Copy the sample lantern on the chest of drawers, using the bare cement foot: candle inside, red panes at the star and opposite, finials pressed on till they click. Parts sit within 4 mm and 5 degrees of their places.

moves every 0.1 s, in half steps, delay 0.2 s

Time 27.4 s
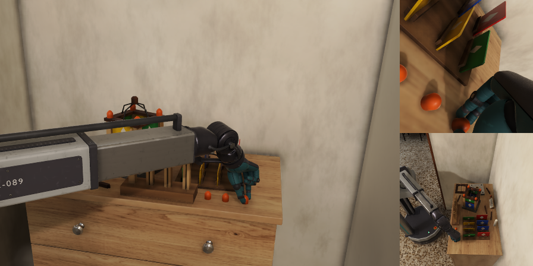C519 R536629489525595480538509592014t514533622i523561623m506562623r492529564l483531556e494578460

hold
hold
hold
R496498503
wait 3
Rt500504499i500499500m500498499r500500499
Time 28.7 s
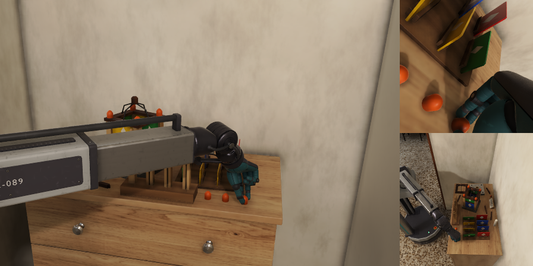C519 R536629489525595480538510592015t515531622i524561623m506563623r492528565l483531556e494578460

Rt500495500i500505500m500505500l500500501
Rt500494500i500507500m500506500r499501504l500500502
Rt500496500i500506500r499501506l500500505
Ri500503500l500500510
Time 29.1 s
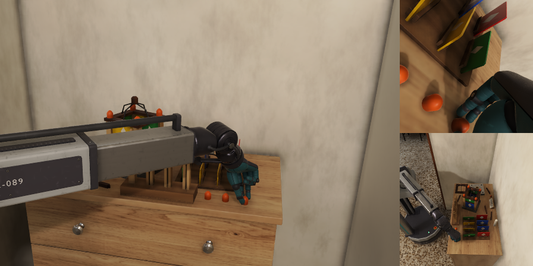C519 R536629489525595480538510592022t514528622i524565623m506566623r492529565l483531557e494578460

Rl500500506
Rr500501503l499501507
Rr500501503l500501506
Rr500501503l500501506
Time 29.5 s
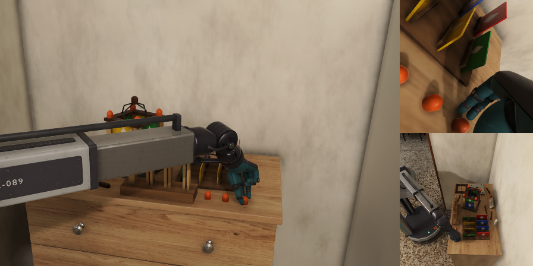C519 R536629489525595480538510592029t514526622i524569623m506570623r491530573l482531564e494578460

Rr500500502l500501502
Rr500500502l500501502
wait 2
R498482502t501499500i500501500m500501500
R499460504
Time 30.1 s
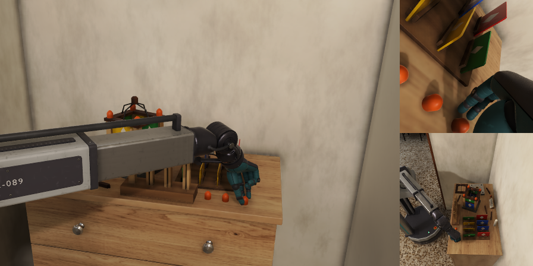C519 R536629489525595480538510592029t514526622i524570623m506570623r491531578l482532570e494578460

R494436511
R490420522502500502500
R481418542503502506500
R472426564505504507500
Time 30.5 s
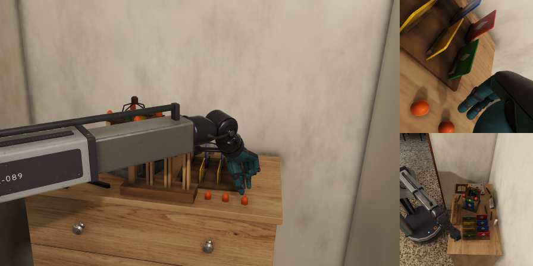C519 R535619491525595480538509592031t515525622i524570623m506571623r491531578l482532570e494571461

R463444581505504507500
R456458589505504505500
R451470594505506505500
R449478594507506503500
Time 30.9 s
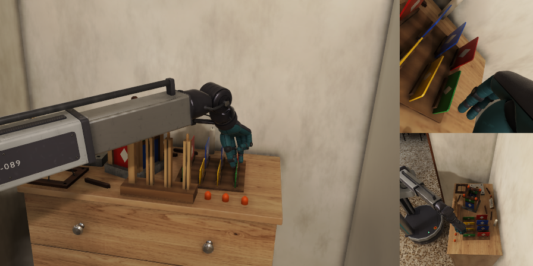C519 R529605504520596483540508591031t515525622i524570623m506571623r491531578l482532570e491558470

R447486594507506503500
R445490593507506503500
R443490593506506501500
R441492591506508501500
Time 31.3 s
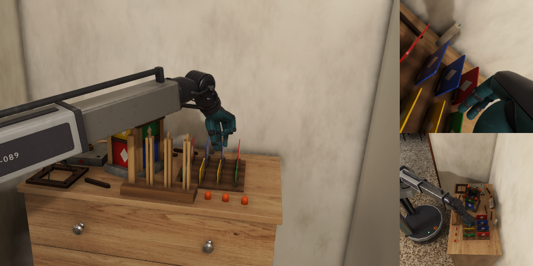C519 R518601524517598486544506590031t515525622i524570623m506571623r491531578l482532570e483554486

R438494590507508503500
R436494588507506503500
R434496587506506501500
R431496585506508501500
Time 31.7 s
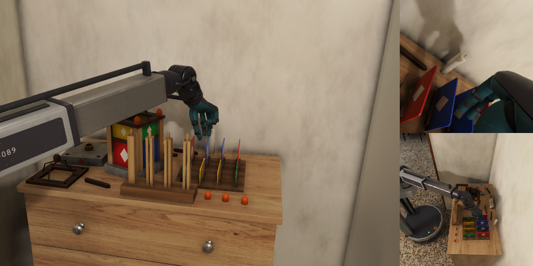C519 R505599543514598489549503587031t515525622i524570623m506571623r491531578l482532570e472553503

R429498581507508503500
R424500578507506503500
R421504572506506501500
R417506569506506501500
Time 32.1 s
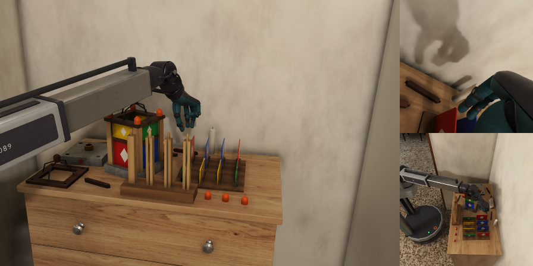C519 R490599561512599492554500584031t515525622i524570623m506571623r491531578l482532570e459552518

R412506566506506501500
R411508560509506503500
R408512556509506503500
R408518554508506501500
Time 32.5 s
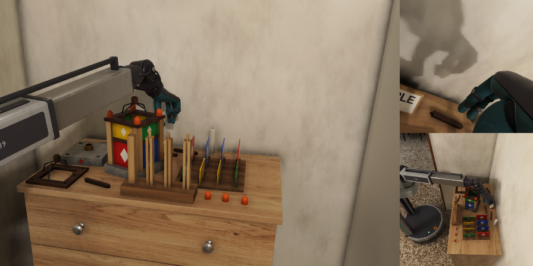C519 R472600576512599496558496582031t515525622i524570623m506571623r491531578l482532570e444554529

R410522556508506501500
R412528554509504503500
R414536552511504502500
R417544551511504502500
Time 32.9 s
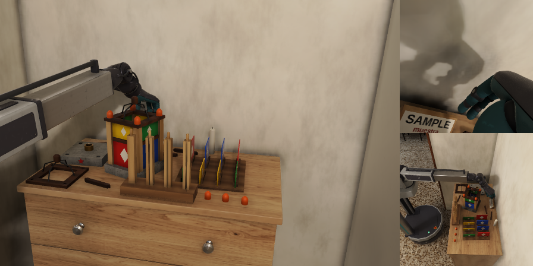C519 R453604587511599502562492578031t515525622i524570623m506571623r491531578l482532570e426558538

R427554545510504500500
R437562537508502501500
R461556523
R486544511
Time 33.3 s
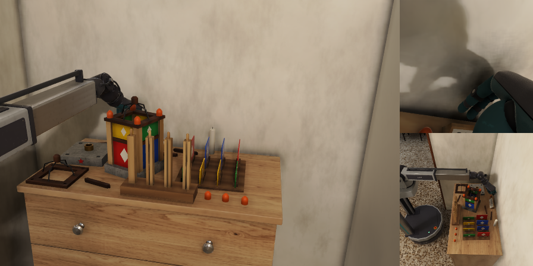C519 R438612597510599508564488576031t515525622i524570623m506571623r491531578l482532570e411568545

R496526503
hold
R500500500
hold
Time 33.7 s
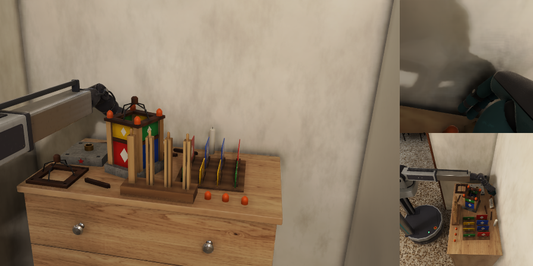C519 R433622600510599510564486576031t515525622i524570623m506571623r491531578l482532570e406576547

hold
hold
R502498500
hold
R502500500
R502500500
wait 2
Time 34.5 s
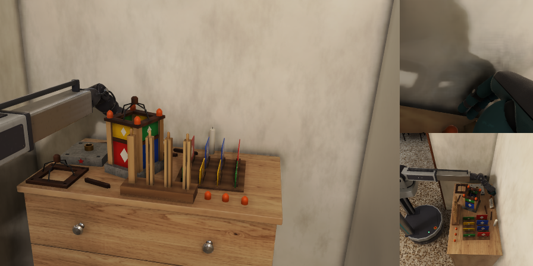C519 R433622600510599510564486576031t515525622i524570623m506571623r491531578l482532570e407576547

R500516500
R502530500
R502536500
R502532500
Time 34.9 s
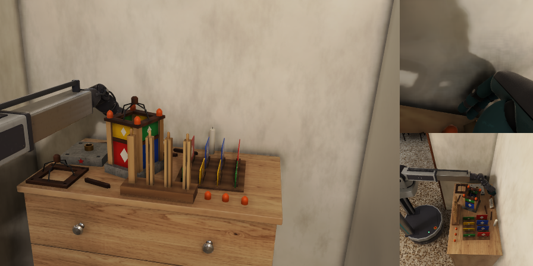C519 R433623600510599510564486576031t515525622i524570623m506571623r491531578l482532570e407577547

R500520500
hold
R500502500
hold
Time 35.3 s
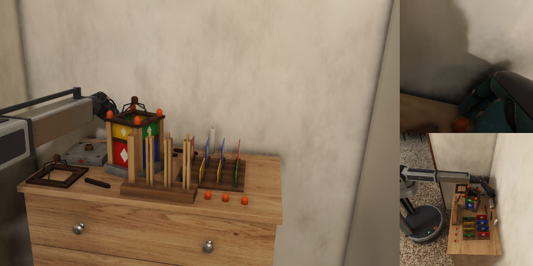C519 R433629600510599510564486576031t515525622i524570623m506571623r491531578l482532570e407583547

Rt500501500i500495499m500497499
Rt500505500i500491499m500494499
Rt500508500i500493500m500495500
Rt500504500m500496500
Rt500504500i500497499m500496500
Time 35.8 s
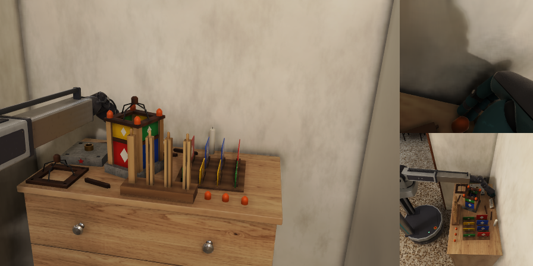C519 R433630600510599510564486576023t515528622i524564623m506567622r491531578l482532570e407583547

Rt500503500m500495500
Rt499500500i500501500m501500500
Rt500506498i499498500m500499499r500500498l501500499
Rt501511496i499495499m500496498r500499496l501499496
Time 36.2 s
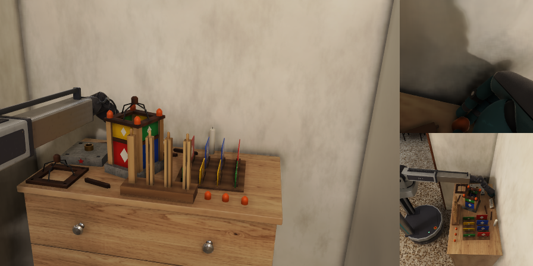C519 R433630600510599510564486576015t515531622i524561622m506562623r491531578l482532570e407583547

Rt501509497i499495499l502499496
Ri499494499m500495498r500499496l502499496
Rr500499496l502500496
Rr500499496l501499496
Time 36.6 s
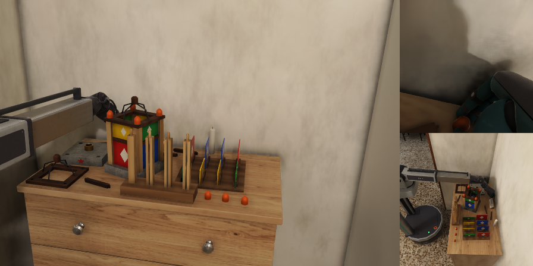C519 R433630600510599510564486576013t515533621i523561623m506562622r492531575l483531567e407583547

Rr500499496l501499496
Rt501509497i500496499r500499496l501499496
R500496500t502510497r500499496
R500480500r500499496l500500498
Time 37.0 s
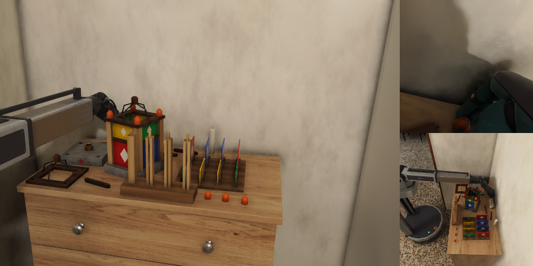C519 R433630600510599510564486576013t515533621i523560622m506562622r492529571l484530561e407583547

R504460499t502512497i499494499m500495499r500499496
R517436491t501512496m499494498r500500496l500501499
R531422480l500501499
R549420469498500502500
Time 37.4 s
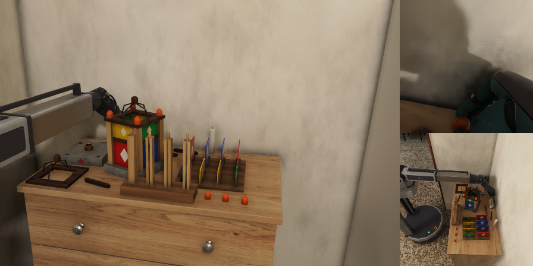C519 R434624599510599510564486576013t515533622i524560622m506561622r492528567l483530558e407579547

R566428460496498503500t502510497i499495499m500496499r500500497
R575438454494498503500
R581448451t502509497
R585458449496498501500i499496499
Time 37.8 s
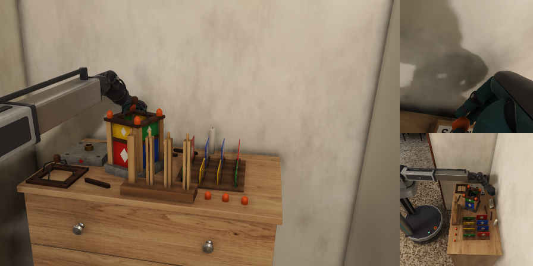C519 R445608592508599508563488576013t515533622i524560622m506561622r492528565l483531557e416565542

R586466447
R588474444498498500500t501508497m500497499
R588480444500496500500r500501499
R587484442l501500501
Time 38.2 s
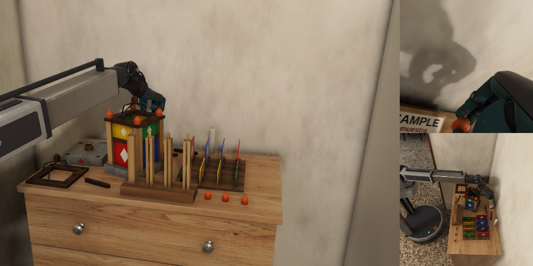C519 R463599581507600506563491577013t515533622i524560622m506561623r492528564l483531557e432556533

R587490438500498500500
R584494437500496500500t501510497
R582498433
R579502429500496500500m500496498
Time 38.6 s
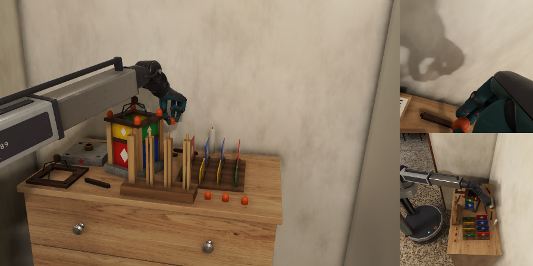C519 R482596568507600507561490579013t515533622i524560622m506561623r492529564l483531557e449553521

R577504428
R576508426500496500500
R572510423r499500498
R570512421500496500500t502511497i499495499
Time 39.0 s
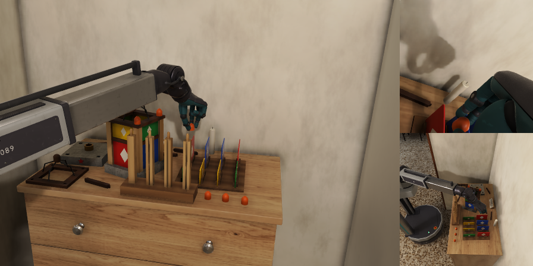C519 R499597553507600507558490581013t515533622i524560622m506561622r492529564l483531557e464553507

R568514421502496500500
R567518419502496500500
R565520418
R563520418500498498500t501510497
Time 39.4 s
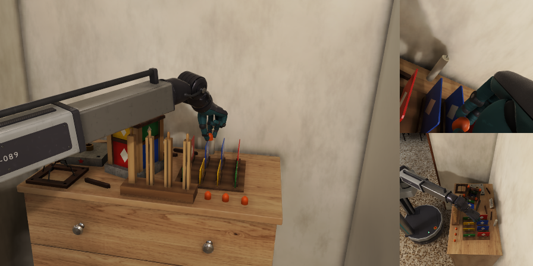C519 R514600536506599509556489582013t515533622i524560622m506561622r492529564l483531557e478556492

R561524416500496498500
R559528417t501509497i499496499m500497499
R559530417500496500500
R557532417500496498500t501508497
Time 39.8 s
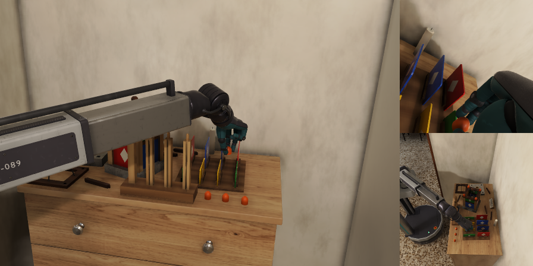C519 R528605518507599509553488584013t515533622i524560622m506561622r492529564l483531557e490560476

R555538419r500500499
R553544422500498498500
R552550424502496498500t501510497
R543560434t502511497i499495499m500496499
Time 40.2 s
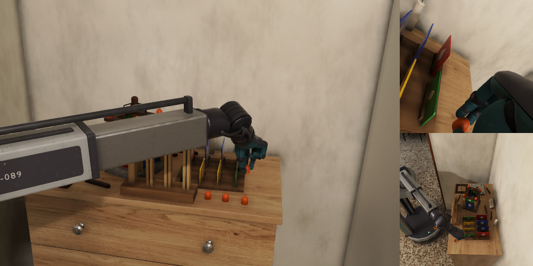C519 R540612500507599510551488585013t515533622i524560622m506561622r492529564l483531557e501566460

R536566447
R519560470
R506544489t501510497
R500524500
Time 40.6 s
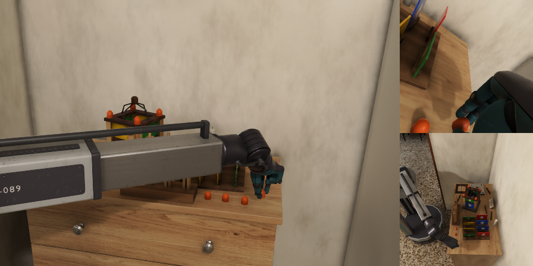C519 R549625487508599511550486586013t515533622i524560622m506561623r492529564l483531557e510577447

Rt501508497i500496499m500497499
Ri500497499
Rt501507498m500498499l500500502
Rr499501500
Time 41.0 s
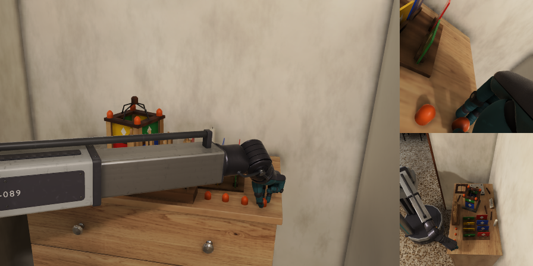C519 R550630486508599511550486586013t515533622i524560622m506561623r492529564l483531557e511583446

R498500502500498500500l501500503
Rt501504499i500498500m500499500l501500501
Rt500500499i500501500m500500501r500499499l500500499
Rt500499500m500501500
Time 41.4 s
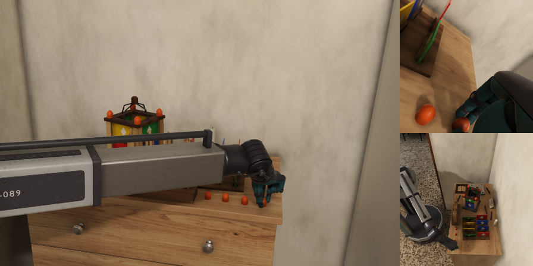C519 R550630486508599511549486586013t515533622i524560622m506561623r492529566l483531558e512583446

hold
Rt500499500i500501500m500501499
Rt500498500m500502500
Rt500494500i500506501m500505500r500500501l501500501
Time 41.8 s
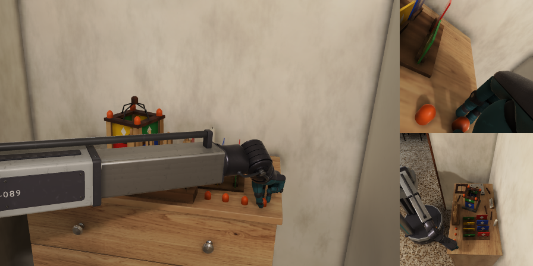C519 R550630486508599511549486586016t515531622i524562623m506563623r492529565l482531557e512583446

Rt500492500i500509500m500506500r500501506l500500506
Rt500492500i500507500l500500505
Rt500493501l500501509
Ri499500499r500501503l500501505
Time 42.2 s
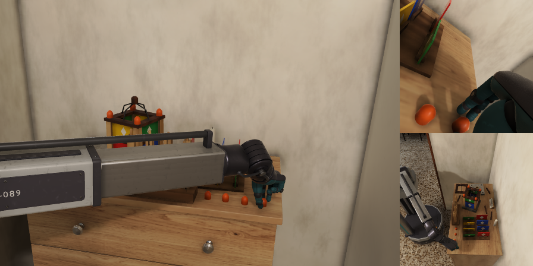C519 R550630486508599511549486586024t515528621i524567623m506567623r492529567l482531559e512583446

Ri499499500r500501503l500501505
Rr499501503l500502504
Rt500497501r499501503l500501502
Rt500498501r499501503l500501502
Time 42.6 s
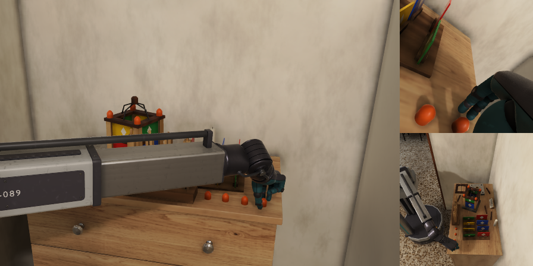C519 R550629486508599511549487586030t515524622i524570623m506569623r492530574l482531567e512582446

hold
Rr500500502
R498492502l501500501
R498476502
R496458513t500501500
R493446532t500503500l500500501
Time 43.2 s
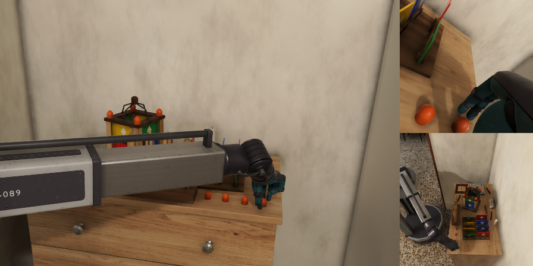C519 R550629486508599511549487586031t515523622i523569623m506569623r491531578l482532569e512582446

R491450556500498500500
R490464581498496500500
R488478593498494500500
R488486595
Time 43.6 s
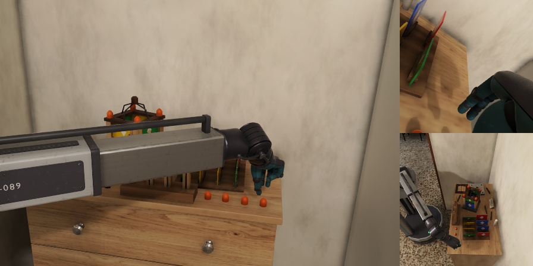C519 R549619492508599511549487586029t515525623i523569623m506569623r491531578l482532570e511574451

R488490581500496500500
R490492561
R494496538
R497498517
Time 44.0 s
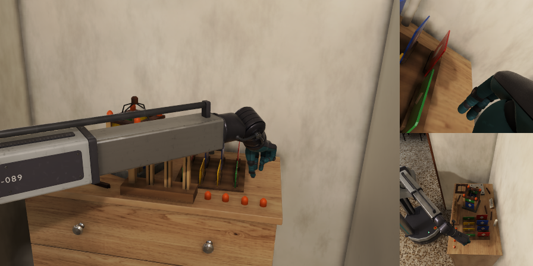C519 R546616511507599510546488588029t515526623i523569623m506569623r491531579l482532570e511570468

hold
hold
hold
hold
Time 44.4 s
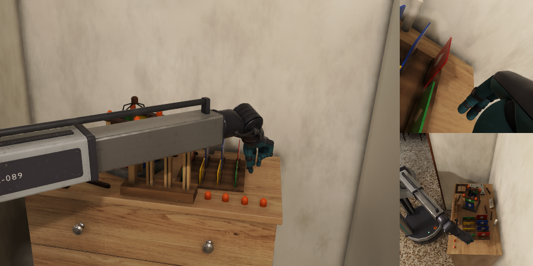C519 R546615515507599510545488588029t515526623i523569623m506569623r491531579l482532570e511570472

R496500503
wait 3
Rt500499500i500502500m500499500
Rt499492501i499510500m499493497
Rt500480502i497522499m499481488
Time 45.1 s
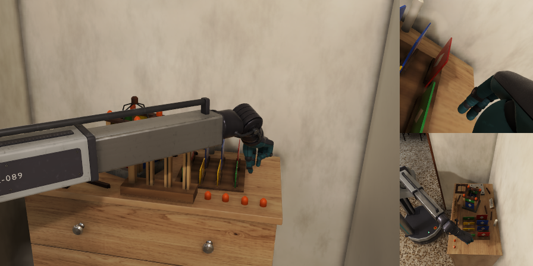C519 R546615515507599510545488588029t515525623i523569623m506569623r491531579l482532570e511570472

Rt500472500i495528496m500474477
Rt501474498i494523495m501479473
Rt500483497i495513496m501488479
Rm501494487
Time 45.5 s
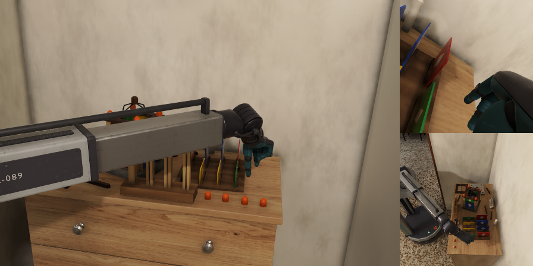C519 R546615515507599510545488588053t515502624i519595621m505546606r491531579l482532570e511570472

Rm500496493
Rt500499500
R491494508498498500500t500505500i500497501
R478484516t500508500i500494502
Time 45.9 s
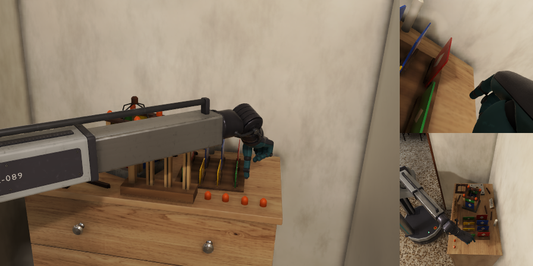C519 R546615515507599510545488588064t515491622i516603619m506537588r491531579l482532570e511570472

R461472531496496501500t500511500i500492502
R443462544496496501500t500511500i500493502
R431456557496494501500t500511500i500493501
R425456562496494501500t500511500i500494501
